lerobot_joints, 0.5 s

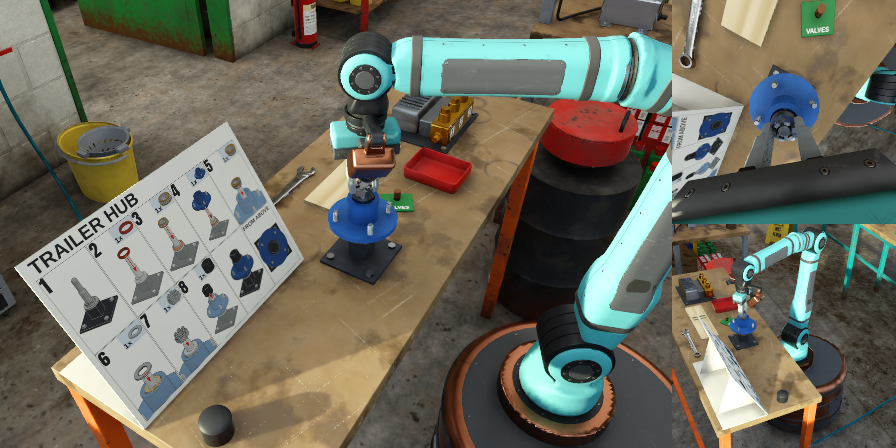R joints -46 -13 105 0 88 -105, 385 333 1033, 0 0 -100, -49 -87 0, 29. Base. Camera -230 868 1644, 60 -46 -65, -61 -79 -1
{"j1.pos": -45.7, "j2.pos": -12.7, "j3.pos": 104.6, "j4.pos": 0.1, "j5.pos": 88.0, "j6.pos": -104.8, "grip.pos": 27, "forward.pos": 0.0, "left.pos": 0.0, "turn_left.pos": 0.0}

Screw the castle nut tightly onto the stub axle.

{"j1.pos": -45.7, "j2.pos": -12.7, "j3.pos": 104.6, "j4.pos": 0.0, "j5.pos": 87.9, "j6.pos": -68.7, "grip.pos": 0, "forward.pos": 0.1, "left.pos": 0.1, "turn_left.pos": 0.0}
